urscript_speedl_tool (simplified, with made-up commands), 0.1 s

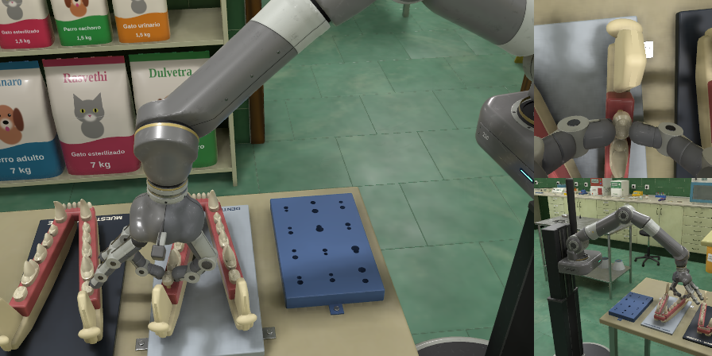R -179 721 721, -11 99 0, -99 -11 6, 12, tips 0 -19 158, 30 110 168, 0 16 160, -30 112 168. Base. Camera 1754, -1 59 81, 100 2 0

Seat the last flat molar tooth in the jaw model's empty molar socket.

speedl(in_tool([0.001, 0.001, 0.006, -0.12, 0.00, 0.00]), a=5)
rq_move(255)
set_thumb([0.000, 0.000, 0.000])
set_index([0.000, -0.019, 0.009])
set_middle([0.000, -0.015, -0.005])
set_ring([0.000, -0.020, 0.011])
set_base([0.000, 0.000, 0.00])
